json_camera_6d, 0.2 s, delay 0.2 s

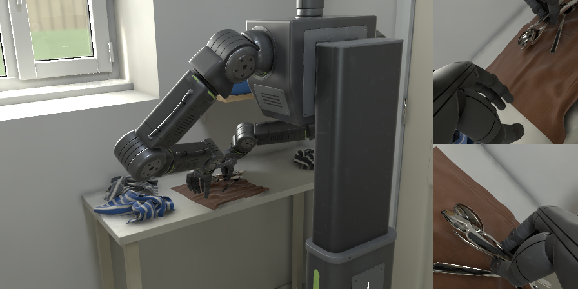R 36 118 1660, 2 95 30, -57 -23 79, 0, tips 14 30 103, 18 40 105, 3 41 104, -11 49 101, -23 74 92. L -40 152 1482, 4 92 39, 38 35 -86, 27, tips 12 -20 104, 18 -59 105, 3 -59 105, -10 -60 102, -23 -61 92. Base. Camera 1420, -3 -96 -29
{"right": {"position": [0.036, 0.118, 1.660], "rotation": [-0.819, 0.186, -0.542, -0.573, -0.234, 0.785], "gripper": 0.000, "thumb": [0.014, 0.030, 0.103], "index": [0.018, 0.040, 0.105], "middle": [0.003, 0.041, 0.104], "ring": [-0.011, 0.049, 0.101], "little": [-0.023, 0.074, 0.092]}, "left": {"position": [-0.040, 0.152, 1.482], "rotation": [0.924, -0.187, 0.334, 0.381, 0.350, -0.856], "gripper": 0.027, "thumb": [0.012, -0.020, 0.104], "index": [0.018, -0.059, 0.105], "middle": [0.003, -0.059, 0.105], "ring": [-0.010, -0.060, 0.102], "little": [-0.023, -0.061, 0.092]}, "base": [0.000, 0.000, 0.000]}

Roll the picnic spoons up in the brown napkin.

{"right": {"position": [0.027, 0.120, 1.656], "rotation": [-0.825, 0.175, -0.538, -0.566, -0.241, 0.788], "gripper": 0.000, "thumb": [0.016, 0.046, 0.097], "index": [0.016, 0.027, 0.098], "middle": [0.004, 0.037, 0.103], "ring": [-0.011, 0.048, 0.101], "little": [-0.023, 0.075, 0.091]}, "left": {"position": [-0.047, 0.151, 1.478], "rotation": [0.931, -0.183, 0.317, 0.363, 0.351, -0.863], "gripper": 0.027, "thumb": [0.012, -0.020, 0.104], "index": [0.018, -0.059, 0.105], "middle": [0.003, -0.059, 0.105], "ring": [-0.010, -0.060, 0.102], "little": [-0.023, -0.061, 0.092]}, "base": [0.000, 0.000, 0.000]}
